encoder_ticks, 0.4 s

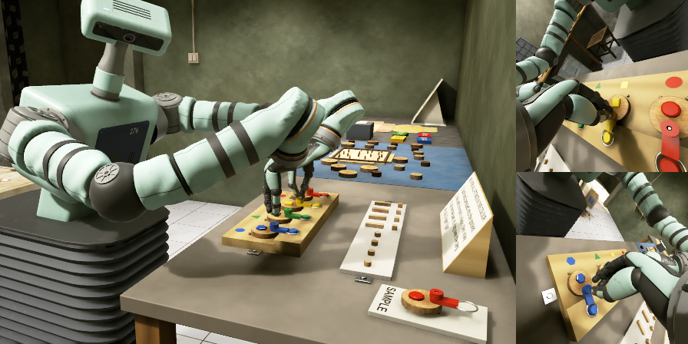R joints 89 41 -31 68 153 -137 -19, 600 -124 870, 0 0 -100, -50 87 0, 4, tips 12 31 104, 20 47 105, 5 48 106. L joints 103 35 -57 57 157 -120 -41, 601 45 853, 0 1 -100, 64 77 1, 0, tips 13 -36 104, 20 -41 104, 5 -41 104. Torso joints 91. Base. Camera 852 -847 1118, -36 91 -23, 93 37 1
3063,2510,1694,2823,3790,488,1832,4,12,31,104,20,47,105,5,48,106,3216,2451,1397,2699,3837,678,1585,0,13,-36,104,20,-41,104,5,-41,104,91,0,0,2048

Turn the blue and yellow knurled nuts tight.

3059,2509,1695,2824,3788,489,1831,5,12,30,104,20,47,105,5,47,105,3213,2454,1400,2704,3837,679,1583,0,14,-44,102,19,-39,103,5,-39,103,91,0,0,2048
